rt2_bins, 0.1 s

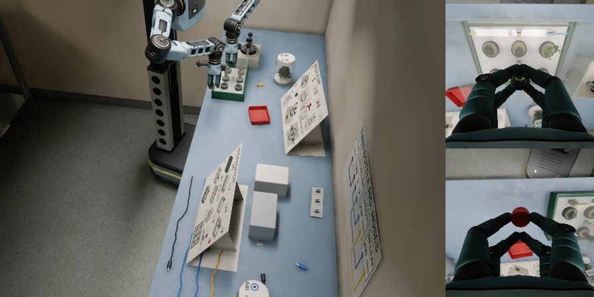R 321 -239 180, 0 0 -100, -25 97 1, 24, tips 19 -18 130, 19 22 131, -19 5 130, -19 -6 130. L 312 6 154, 1 1 -100, -25 97 1, 0, tips 19 5 129, 19 -5 129, -19 -12 131, -19 13 131. Base. Camera 990 -1766 1425, -26 65 -71, 92 39 2

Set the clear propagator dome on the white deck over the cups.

0 128 128 128 128 128 128 234 128 128 128 128 128 128 128 128 128 128 128 128 128 129 126 128 128 128 255 129 131 129 128 125 129 128 126 129 128 130 129 128 128 128
